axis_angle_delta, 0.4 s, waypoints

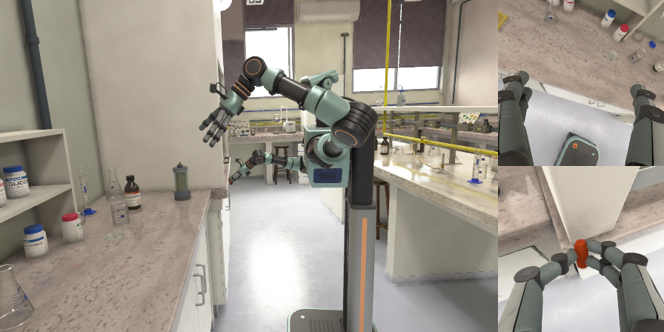R 570 -421 49, 77 -11 -63, -14 -99 0, 9, tips 0 -12 144, 12 14 146, -12 13 146. L 443 495 422, 67 12 -73, 39 -89 21, 126, tips 0 75 145, 12 -74 147, -12 -74 147. Base. Camera 184 1389 493, 15 -97 -19, -99 -14 -4

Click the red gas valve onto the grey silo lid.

right position: 3.9 9.6 5.2; rotation: 0.03 -0.88 0.48 7.1; gripper: 0.0; thumb: 0.0 3.2 -2.0; index: 0.0 -2.8 -1.4; middle: 0.0 -2.6 -1.3
left position: 0.1 0.1 -0.1; rotation: -0.94 -0.30 -0.19 0.1; index: 0.0 0.0 0.0; middle: 0.0 0.0 0.0
base: 0.0 0.0 0.0
